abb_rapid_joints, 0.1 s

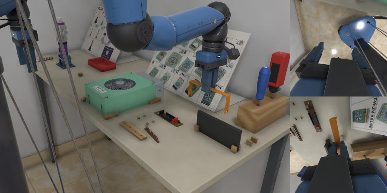R joints 26 1 95 0 -96 -85, 404 -374 121, -1 0 -100, 85 -52 0, 15. L joints 4 -26 127 0 -101 -35, 274 229 167, 0 0 -100, -52 -85 0, 94. Torso joints 805. Base. Camera -393 -468 451, 84 33 -42, 36 -93 0
T_ROB_R: MoveAbsJ [25.9,0.8,95.4,-0.3,-96.4,-84.5], vmax, fine, tool0;
T_ROB_R: g_MoveTo 14.8;
T_ROB_L: MoveAbsJ [3.9,-25.7,126.7,0.0,-101.0,-35.2], vmax, fine, tool0;
T_ROB_L: g_MoveTo 94.0;
Set_torso [805.2];
Set_base [0.0,0.0,0.0];

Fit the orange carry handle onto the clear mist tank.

T_ROB_R: MoveAbsJ [18.1,1.9,96.6,0.2,-98.8,-76.6], vmax, fine, tool0;
T_ROB_R: g_MoveTo 7.2;
Set_base [-0.1,0.0,0.0];
